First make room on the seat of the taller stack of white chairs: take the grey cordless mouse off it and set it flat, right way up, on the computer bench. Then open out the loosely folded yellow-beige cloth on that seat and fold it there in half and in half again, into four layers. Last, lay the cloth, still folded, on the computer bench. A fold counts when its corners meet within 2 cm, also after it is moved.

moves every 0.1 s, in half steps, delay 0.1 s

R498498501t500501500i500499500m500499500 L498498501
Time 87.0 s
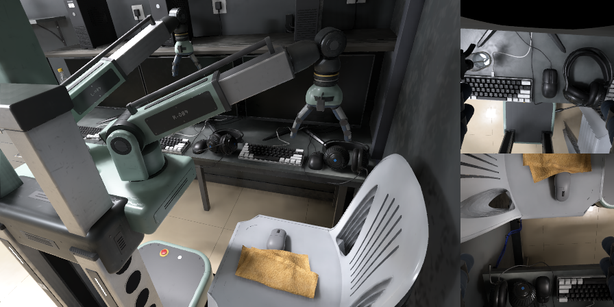C533 R557593407500600500406500534126t500425646i512574647m488574647e533540408 L442580558500600500594500466126t500575645i512426647m488426647e427528541

R488524496t500512500i500488500m500488500
R471564487
R457602479500502500500t500511499i500489499m500489499
R450618476t500507499i500490499m500490499
R449622477t500506500i500489500m500489500
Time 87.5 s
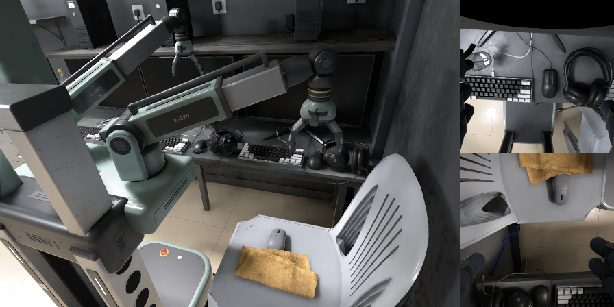C533 R551607404500600500406500534104t500439645i512559647m488559647e527552405 L442580558500600500594500466126t500575645i512426647m488426647e427528541

R448622476500502500500t500506500i500495500m500495500
R449622475t500506500i500495500m500495500
R450622476t500505500i500499500m500499500
R450622476500502500500t500502501i500493500m500493500
R449622477t500502500i500498500m500498500
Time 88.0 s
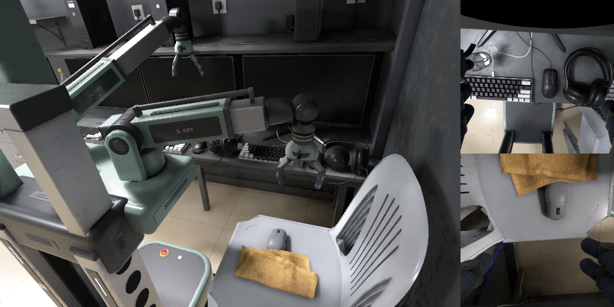C533 R542632399500600500406500535089t500446646i512552647m488552647e518570401 L442580558500600500594500466126t500575645i512426647m488426647e427528541

R448622476499502498500i500499500m500499500
R448620476t500510500i500493500m500493500
R449620475499502498500t500500499i500501500m500501500
R450620476500502500500t500500499i500501500m500501500
R461596482t500497500
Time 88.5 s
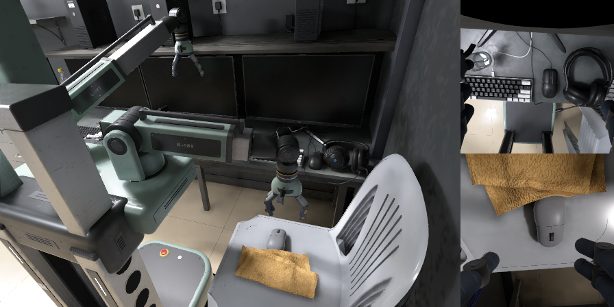C533 R531659393500600500407500537079t500451646i512547647m488547647e507591397 L442580558500600500594500466126t500575645i512426647m488426647e427528541

R476554491
hold
R497500499
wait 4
R498496501
hold
hold
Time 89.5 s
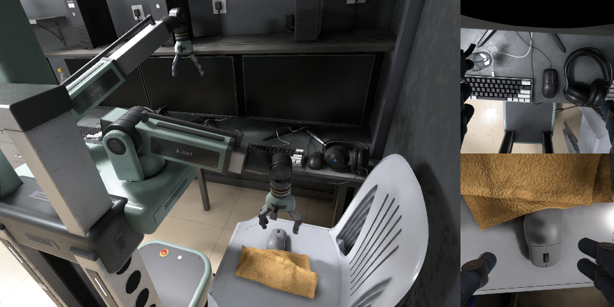C533 R527668391500600500407500537084t500449646i512549647m488549647e503601396 L442580558500600500594500466126t500575645i512426647m488426647e427528541

hold
R495530510
R490562518500498500500
R486580520
R489576513
R494566509500498500500
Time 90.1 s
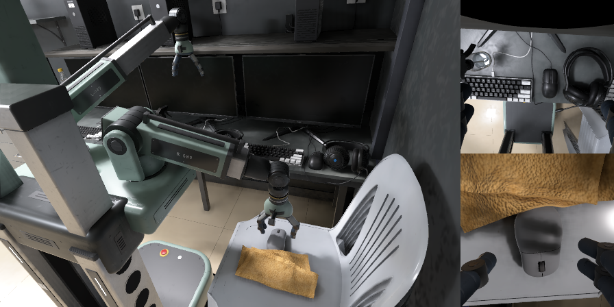C533 R525678394500600500407500536084t500449646i512549647m488549647e502607397 L442580558500600500594500466126t500575645i512426647m488426647e427528541

R496556505
R499536503
R500516500
hold
Rt500508500i500494500m500494500
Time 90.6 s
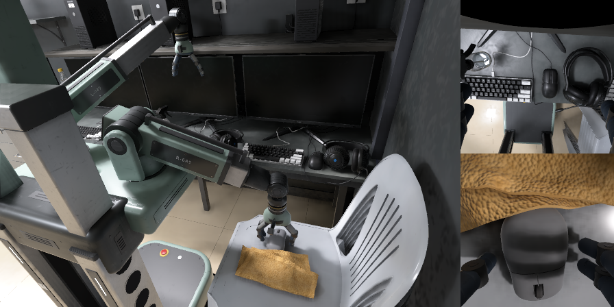C533 R525688394500600500406500535084t500449646i512549647m488549647e502616398 L442580558500600500594500466126t500575645i512426647m488426647e427528541

R498498501t500514500i500488500m500488500
Ri500488500m500488500
Ri500488500m500488500
Rt500508500i500490500m500490500
Rt500504500i500495500m500495500
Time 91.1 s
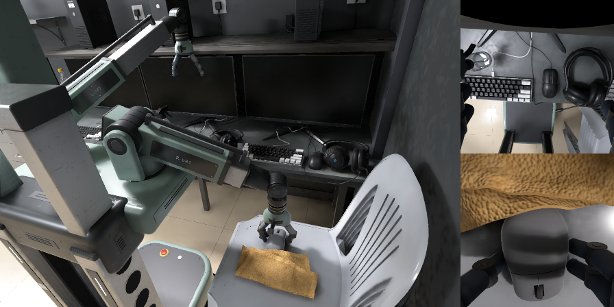C533 R525688394500600500406500535057t500462646i512536647m488535647e502616398 L442580558500600500594500466126t500575645i512426647m488426647e427528541

Rt500501500i500499500m500499500
Rt500505498i500496499m500498499
Rt500510498i500492499m500494499
Rt500513497i500490498m500491498
hold
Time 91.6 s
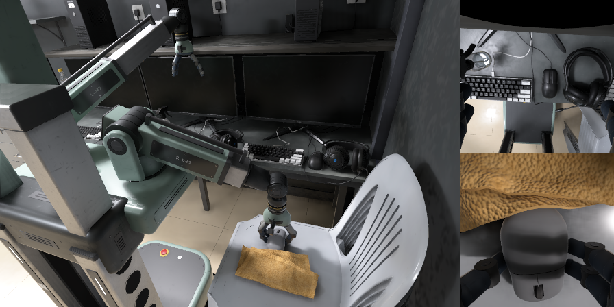C533 R525688394500600500406500535054t500463645i512536647m488533646e502617398 L442580558500600500594500466126t500575645i512426647m488426647e427528541

Rt500513497i500489498m500491498
Rt500513498m500491499
hold
hold
R506488517
R511476538
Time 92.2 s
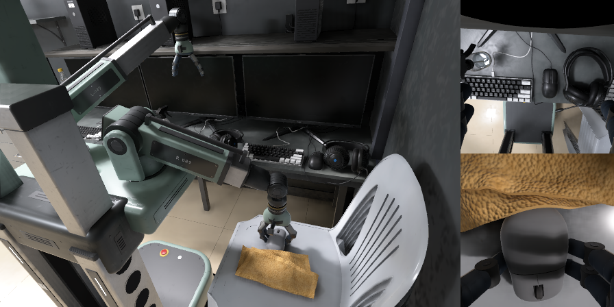C533 R525688394500600500406500535054t500464645i512535647m488533646e502616398 L442580558500600500594500466126t500575645i512426647m488426647e427528541

R514450562
R509428576
R505410586
R500404589
R500402592
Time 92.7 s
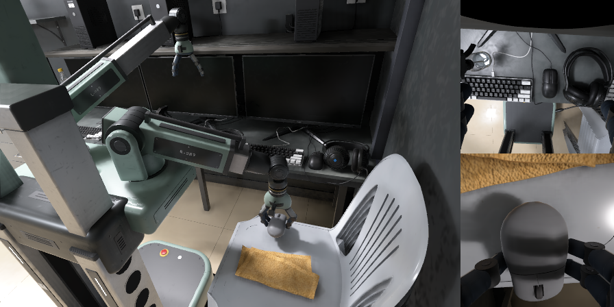C533 R527677407500600500407500535054t500464645i512535647m488533646e503608408 L442580558500600500594500466126t500575645i512426647m488426647e427528541

R500402592
R500404596
R499408599
R498416604
R497426610
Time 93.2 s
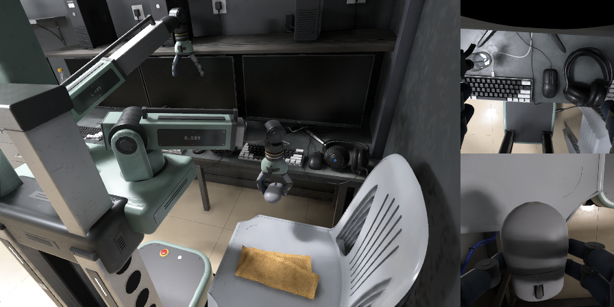C533 R527657427500600500407500535054t500464645i512535647m488533646e502592423 L442580558500600500594500466126t500575645i512426647m488426647e427528541

R493436616
R492446622
R491458627
R489468628
R488478631
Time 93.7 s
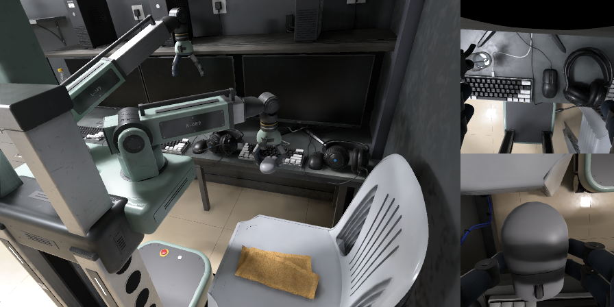C533 R525643452500600500407500535054t500464645i512535647m488533646e502582443 L442580558500600500594500466126t500575645i512426647m488426647e427528541

R487486632
R487494632500498500500
R487498632
R487498632
R487498632
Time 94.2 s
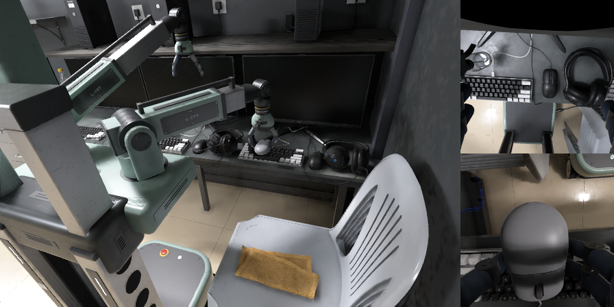C533 R523641481500600499406500535054t500464645i512535647m488533646e502580467 L442580558500600500594500466126t500575645i512426647m488426647e427528541

R487498632
R485498633
R485498633
R485498633
R487496632
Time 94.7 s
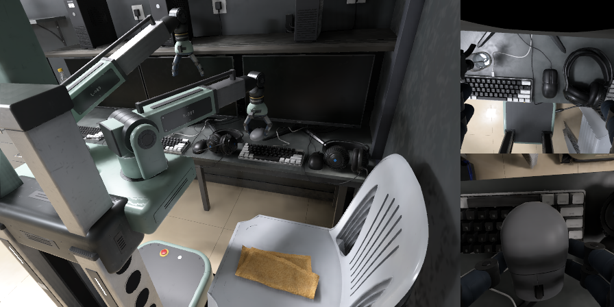C533 R519641510500600499406500535054t500464645i512535647m488533646e502580492 L442580558500600500594500466126t500575645i512426647m488426647e427528541

R487498632
R487510629502498499500
R488526622
R489550601
R493564577
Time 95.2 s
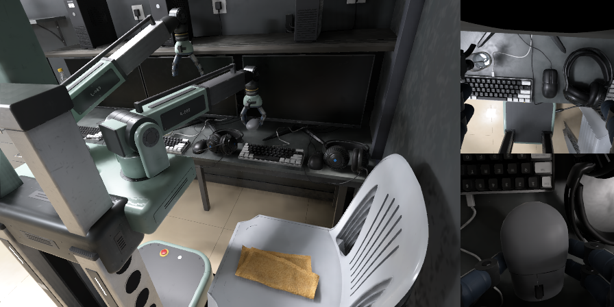C533 R516644540500600499406501534054t500464645i512535647m488533646e501583522 L442580558500600500594500466126t500575645i512426647m488426647e427528541

R496552544
R498528520
hold
hold
hold
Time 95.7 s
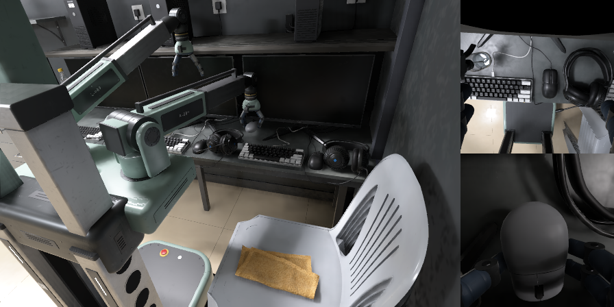C533 R515652548500600500406501534054t500464645i512535647m488533646e501589528 L442580558500600500594500466126t500575645i512426647m488426647e427528541

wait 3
R499496498
hold
hold
R503518498
R507540496
R510554494
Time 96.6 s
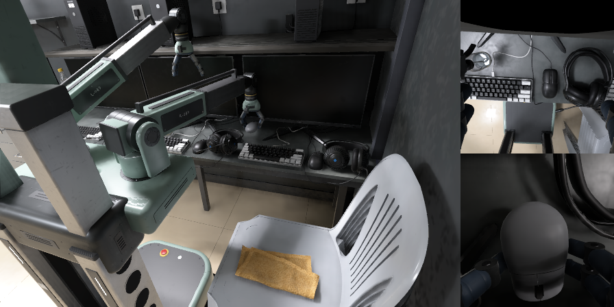C533 R516654548500600500406500534054t500464645i512535647m488533646e501590527 L442580558500600500594500466126t500575645i512426647m488426647e427528541

R510552497
R505544497
R502534499t500510499i500491499m500493499
Rt500503500i500497500m500498500
Rt500499500i500501500m500501500
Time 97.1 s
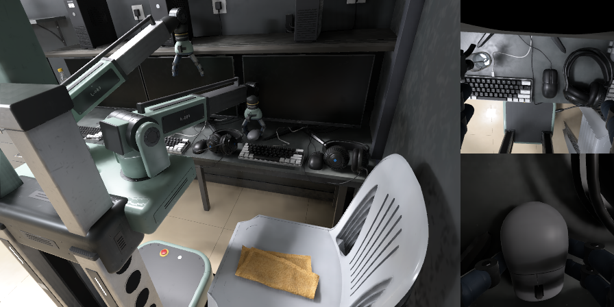C533 R517664547500600500406500534054t500463646i512535647m488533647e503599527 L442580558500600500594500466126t500575645i512426647m488426647e427528541

R500498500t500497500i500503500m500503500
Rt500495500i500505500m500505500
Rt500493500i500508500m500509500
Rt500495500i500505500m500507500
Rt500498500
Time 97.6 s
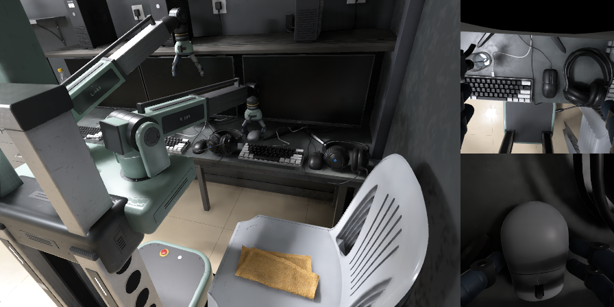C533 R517665547500600500406500534066t500457646i512542647m488540647e503600527 L442580558500600500594500466126t500575645i512426647m488426647e427528541

hold
hold
R499452498
R499410491t500506500i500494500m500494500
R500388462t500512500i500488500m500488500
R500404427t500512500i500488500m500488500
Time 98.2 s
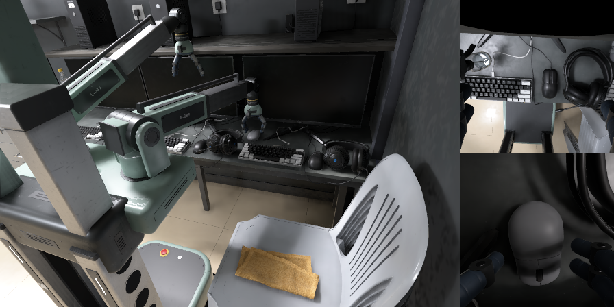C533 R517653546501600500406501534061t500461646i512538647m488538647e503590525 L442580558500600500594500466126t500575645i512426647m488426647e427528541

R501428394t500512500i500488500m500488500
R502446377t500503500i500498500m500498500
R503460370t500507498i500495499m500495499
R503470367t500503499i500498499m500498499
R505482366t500507498i500494499m500494499
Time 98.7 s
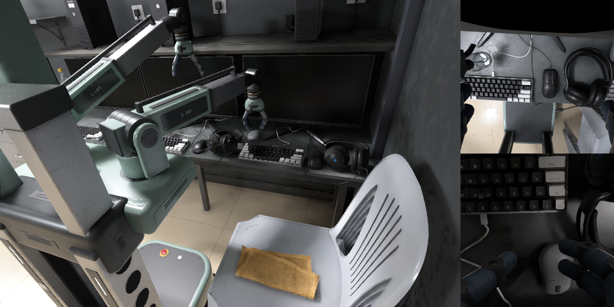C533 R518642523501600500406500534040t500472645i512529646m488528646e502581506 L442580558500600500594500466126t500575645i512426647m488426647e427528541

R507490365t500500501i500499500m500499500
R508500364498500501500t500505500i500496500m500496500
R508508364t500500501i500500501m500500501
R510514365t500505499i500496500m500496500
R510518365t500497501i500500501m500501501
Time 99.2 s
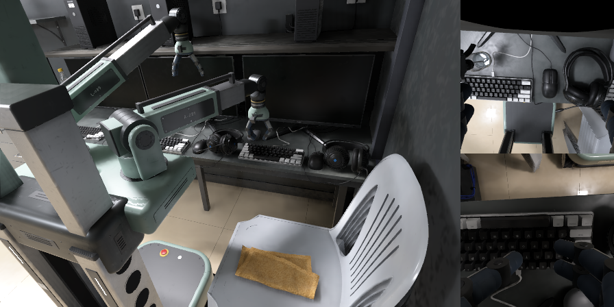C533 R520642494500600500406500534032t500476645i512525646m488525646e501580480 L442580558500600500594500466126t500575645i512426647m488426647e427528541

R510518365m500501500
R510520365t500496501
R510520365i500501500
R510522365
R508522367
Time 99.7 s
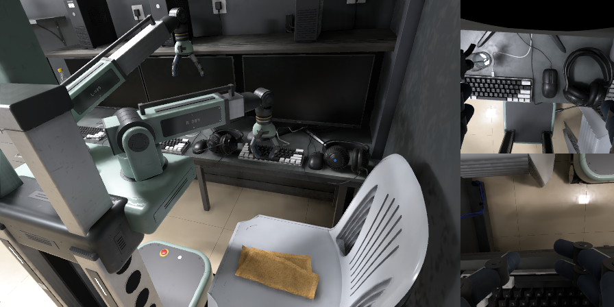C533 R523646464500600500406500534035t500474646i512525647m488525646e501583455 L442580558500600500594500466126t500575645i512426647m488426647e427528541

R505524370500502500500
R503524386497512499500
R502522403496522500500
R502520419494534501500
R501518429492540502500
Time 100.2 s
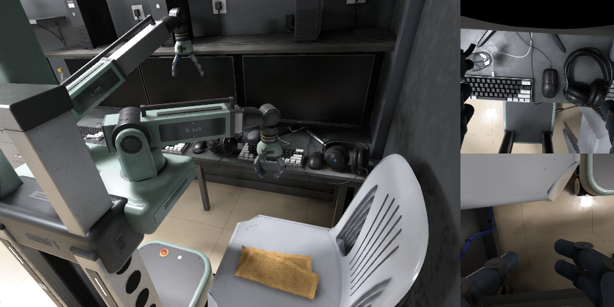C533 R525652437500600499410500544035t500473646i512525647m488525646e501588431 L442580558500600500594500466126t500575645i512426647m488426647e427528541

R500518434491544501500
R499518437491546501500
R499520437491546501500
R499520437493546500500
R498520438492544498500
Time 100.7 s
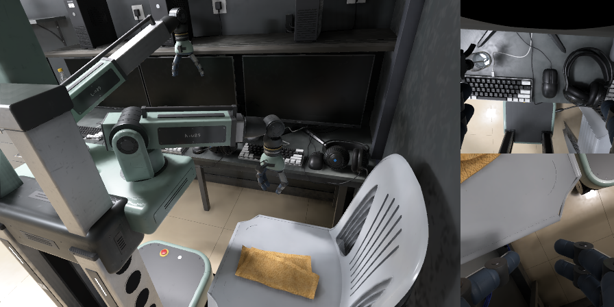C533 R525657423497600494430502571035t500473646i512525647m488525646e502592423 L442580558500600500594500466126t500575645i512426647m488426647e427528541

R498520438492544498500
R497522437490544499500
R498522438490546499500
R497522437492546498500
R498522438492546498500
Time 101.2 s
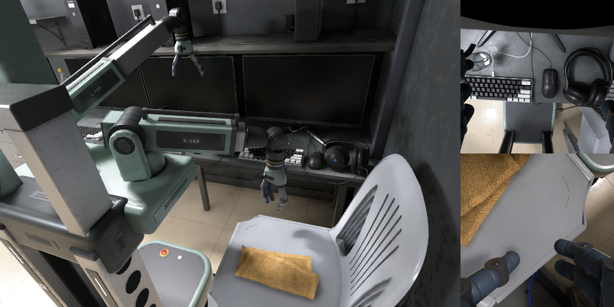C533 R525661411496599489455508589035t500473646i512525647m488525646e503595416 L442580558500600500594500466126t500575645i512426647m488426647e427528541

R498522438491544496500
R499522437491544496500
R498522438491544496500
R497522437491544496500
R498522438490544495500
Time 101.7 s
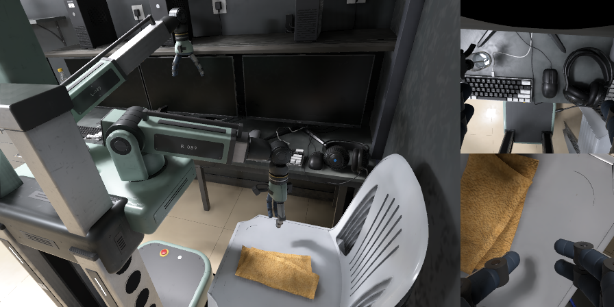C533 R525667397494599485487514598035t500473646i512525647m488525646e504600408 L442580558500600500594500466126t500575645i512426647m488426647e427528541

R498522438490544495500
R498522438490544495500
R498520438490544495500
R498522438489544493500
R497520441489542493500
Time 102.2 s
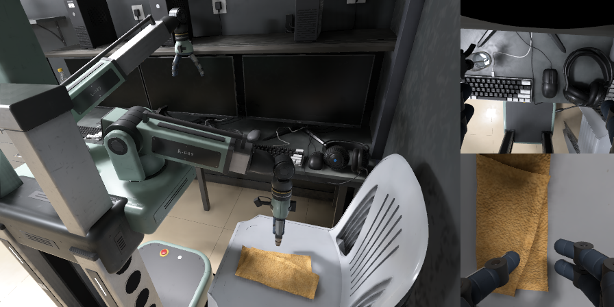C533 R525672383492598480520521596035t500473646i512525647m488525646e506604399 L442580558500600500594500466126t500575645i512426647m488426647e427528541

R497514457492530495500
hold
hold
hold
hold
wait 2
